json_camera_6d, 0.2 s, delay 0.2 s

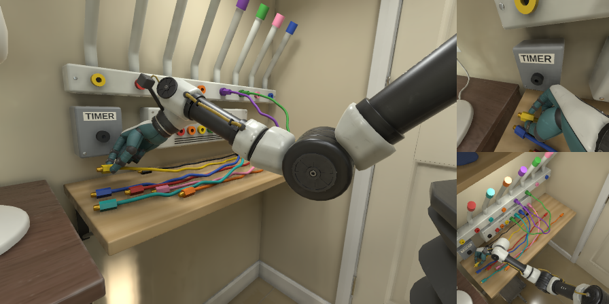R -266 32 498, -45 81 -37, -74 -11 67, 7, tips 14 30 124, 16 57 125, 7 45 63, -10 43 56, -22 42 51. Base. Camera 979, 3 -98 -20
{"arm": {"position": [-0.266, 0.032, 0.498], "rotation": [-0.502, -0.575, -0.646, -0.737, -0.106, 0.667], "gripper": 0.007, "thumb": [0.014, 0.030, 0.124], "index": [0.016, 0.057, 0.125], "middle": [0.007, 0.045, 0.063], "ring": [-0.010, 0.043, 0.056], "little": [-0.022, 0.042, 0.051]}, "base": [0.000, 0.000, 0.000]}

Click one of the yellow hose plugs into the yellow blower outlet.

{"arm": {"position": [-0.217, -0.001, 0.519], "rotation": [-0.646, -0.557, -0.522, -0.556, -0.124, 0.822], "gripper": 0.000, "thumb": [0.018, 0.050, 0.118], "index": [0.019, 0.040, 0.118], "middle": [0.007, 0.045, 0.063], "ring": [-0.010, 0.043, 0.056], "little": [-0.021, 0.042, 0.051]}, "base": [0.000, 0.000, 0.000]}
